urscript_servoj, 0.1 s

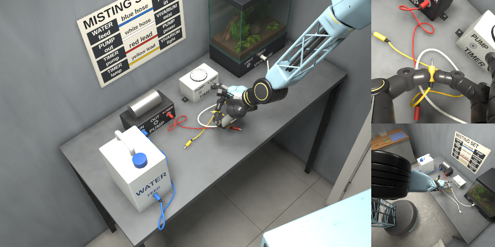R joints 32 79 30 101 -35 -18 34, 793 47 80, 53 42 -73, 80 -54 27, 3, tips 0 -16 159, 30 95 177, 0 10 161, -30 98 175. Torso joints 782. Camera -18 392 1106, 61 -17 -78, -36 -93 -8
servoj([0.5561, 1.3707, 0.5168, 1.7561, -0.6126, -0.3200, 0.5877])
rq_move(249)
set_thumb([0.000, -0.016, 0.159])
set_index([0.030, 0.095, 0.177])
set_middle([0.000, 0.010, 0.161])
set_ring([-0.030, 0.098, 0.175])
set_torso([0.782])

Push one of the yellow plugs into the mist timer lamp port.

servoj([0.4049, 1.3207, 0.3664, 1.7696, -0.2985, -0.5304, 0.6004])
rq_move(255)
set_thumb([0.000, -0.001, 0.149])
set_middle([0.000, -0.014, 0.145])
set_ring([-0.030, 0.095, 0.176])
